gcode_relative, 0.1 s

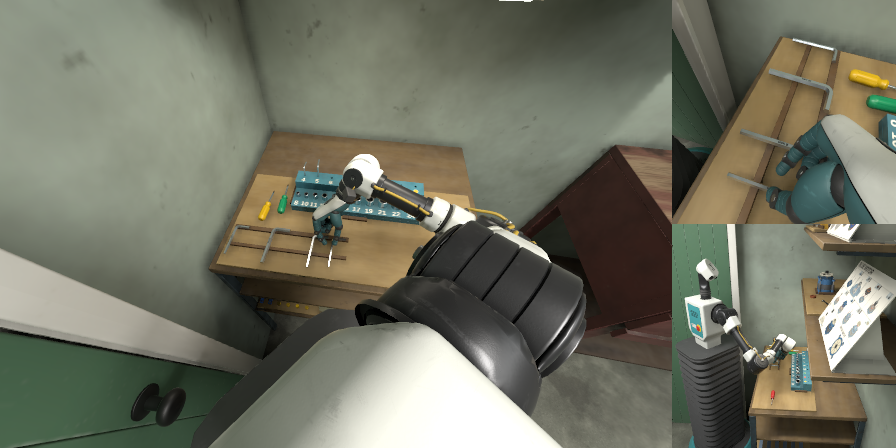R 317 -280 57, -42 27 -87, 77 61 -19, 5, tips 15 33 125, 16 61 126, 6 43 74, -10 40 66, -22 39 60. Base. Head -43 55. Camera 43 -54 658, 42 -38 -82, -68 -74 0

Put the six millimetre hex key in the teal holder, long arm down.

G91 G1 X-1.6 Y-0.2 Z-4.0 A-0.3 B0.3 C0.5 S4.6
